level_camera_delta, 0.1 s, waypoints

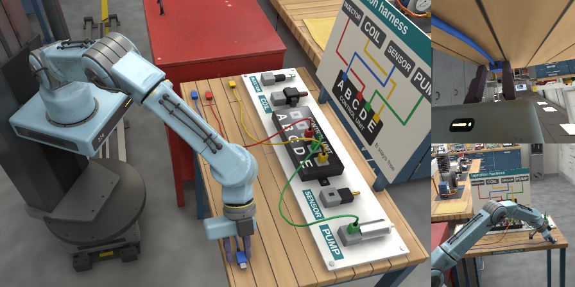R 67 729 358, 13 82 -55, 97 -1 22, 29. Base. Camera 744, 0 73 68, 100 -1 0

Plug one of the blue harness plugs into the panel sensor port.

R500500500500500500471 B500500500
